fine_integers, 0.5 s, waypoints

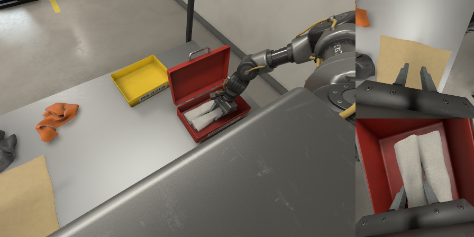R 366 -409 31, 0 34 -94, 100 -1 0, 41. L 439 456 174, 1 -14 -99, -100 0 -1, 31. Base. Head -31 61. Camera 106 -34 740, 41 -25 -87, -52 -86 0
36634,-40947,3114,-20475,-20218,-3574,4089,43892,45600,17381,21493,-21564,1570,3095,0,0,0,-5432,10649

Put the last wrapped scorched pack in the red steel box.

36492,-40924,2318,-20503,-20215,-3728,3495,43933,45582,17392,21486,-21563,1571,3095,2,0,-2,-5432,10649
